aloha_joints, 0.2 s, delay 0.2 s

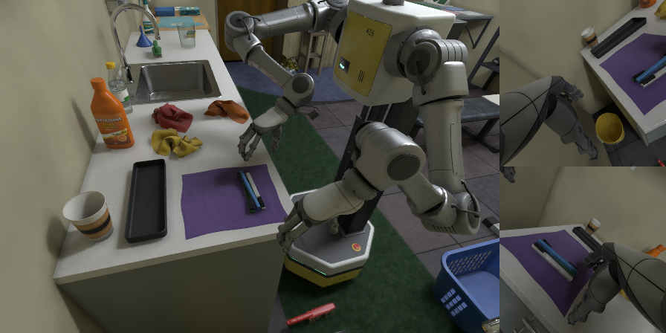R joints 85 18 -100 121 27 -90 119, 497 143 992, 17 5 -98, 96 23 17, 99, tips 9 -8 133, 25 108 136, 6 108 135, -12 109 132. L joints 4 44 17 130 46 -97 16, 499 479 1032, 0 0 -100, -100 2 0, 104, tips 9 9 133, 25 -111 135, 6 -112 135, -11 -112 131. Torso joints 791. Base. Camera 727 755 1505, -23 -72 -66, -96 28 3
[0.072, 0.763, 0.305, 2.270, 0.805, -1.691, 0.287, 1.00, 0.009, 0.009, 0.133, 0.025, -0.111, 0.135, 0.006, -0.112, 0.135, -0.011, -0.112, 0.131, 1.488, 0.311, -1.749, 2.117, 0.478, -1.565, 2.076, 0.96, 0.009, -0.008, 0.133, 0.025, 0.108, 0.136, 0.006, 0.108, 0.135, -0.012, 0.109, 0.132, 0.791, 0.000, 0.000, 0.000]

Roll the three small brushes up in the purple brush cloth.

[0.066, 0.744, 0.272, 2.296, 0.795, -1.678, 0.281, 0.71, 0.012, -0.007, 0.134, 0.025, -0.095, 0.136, 0.006, -0.095, 0.135, -0.011, -0.095, 0.131, 1.487, 0.302, -1.739, 2.108, 0.506, -1.573, 2.075, 0.69, 0.012, 0.009, 0.134, 0.025, 0.101, 0.135, 0.006, 0.089, 0.135, -0.011, 0.091, 0.131, 0.791, 0.000, 0.000, 0.000]
